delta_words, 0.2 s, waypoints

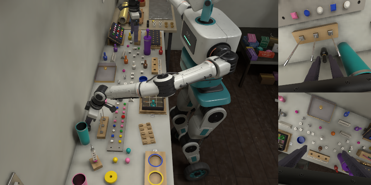R -32 768 1372, 0 100 0, -17 0 99, 128. L -282 975 794, -42 91 4, -9 0 -100, 30. Base. Camera 1029, 0 69 73, 100 0 0

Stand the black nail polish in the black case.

R right 0 L right 0 tipaway 0 close 30
